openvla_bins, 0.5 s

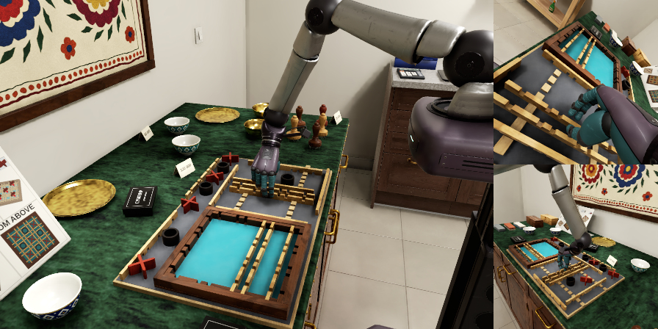R 72 82 1158, 1 89 45, -31 43 -85, 14, tips 15 33 124, 24 62 126, 7 62 125, -10 40 66, -22 39 60. Base. Camera 643, -1 -89 -46

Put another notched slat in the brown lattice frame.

128 129 129 128 128 128 12 128 131 128 128 123 128 128 124 128 128 128 128 128 128 128 128 128 128
